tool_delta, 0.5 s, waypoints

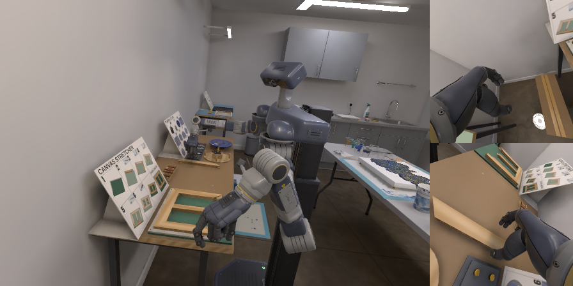R -91 565 1437, 0 100 -1, -12 -1 -99, 65, tips 15 7 125, 23 86 125, 6 87 125, -10 41 66, -21 39 60. L 40 413 485, -1 100 0, 95 1 32, 58, tips 15 -10 125, 23 -83 125, 7 -83 125, -10 -40 66, -22 -39 59. Base. Camera 626, 3 31 95, 100 -9 0

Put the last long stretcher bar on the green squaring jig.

R499494513501500500501t500500500i500500500m500500500r500500500l500501499 L500500500500500500501t500500500i500500500m500500500r500500500l500500500 B500500500
